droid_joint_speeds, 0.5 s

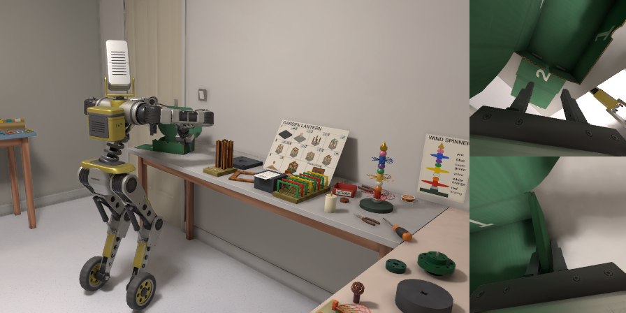R joints 84 38 -102 105 -126 66 -107, 509 -127 20, 46 4 -89, 9 -100 0, 16. L joints 85 33 -82 93 86 -96 -10, 470 128 109, 0 0 -100, -94 -33 0, 54. Torso joints 355. Base. Camera -1573 -1527 620, 86 44 -25, 46 -89 4

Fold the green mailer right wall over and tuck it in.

[0.04, -0.01, 0.03, -0.03, 0.12, 0.04, -0.08, 0.93, -0.02, 0.02, 0.01, 0.03, -0.01, 0.01, 1.99, 1.00, 0.007, 0.000, 0.000, 0.000]
